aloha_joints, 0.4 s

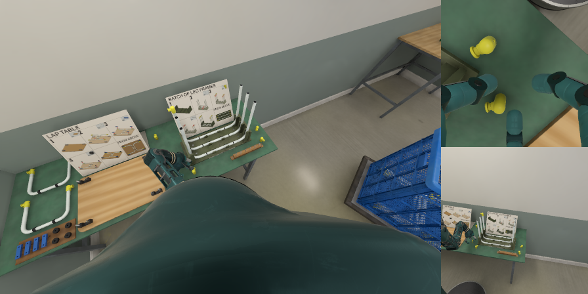R joints -33 17 79 -40 -103 -87, 433 143 101, -3 -2 -100, -36 93 -1, 42, tips 0 -29 152, 25 15 152, -25 15 153. Torso joints 721. Base. Camera 94 -13 899, 48 -10 -87, -20 -98 0
[-0.568, 0.291, 1.384, -0.706, -1.800, -1.510, 0.28, 0.000, -0.029, 0.152, 0.025, 0.015, 0.152, -0.025, 0.015, 0.153, 0.721, 0.000, 0.000, 0.000]

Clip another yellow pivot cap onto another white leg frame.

[-0.446, 0.239, 1.368, -0.705, -1.669, -1.513, 0.29, 0.000, -0.029, 0.152, 0.025, 0.015, 0.152, -0.025, 0.015, 0.153, 0.721, 0.000, 0.000, 0.000]
